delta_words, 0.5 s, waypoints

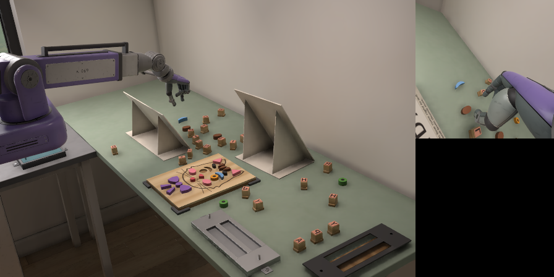R -189 748 2002, 2 100 1, 62 -2 79, 16, tips 16 24 121, 15 73 123, 6 36 86, -9 32 78, -18 33 70. Base. Camera 883, -4 42 91, 100 9 0

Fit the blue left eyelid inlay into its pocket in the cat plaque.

R left 5 down 20 away 39 ccw 38 tipleft 1 close 6t499505500i500496500m500500500r500500500l501500500
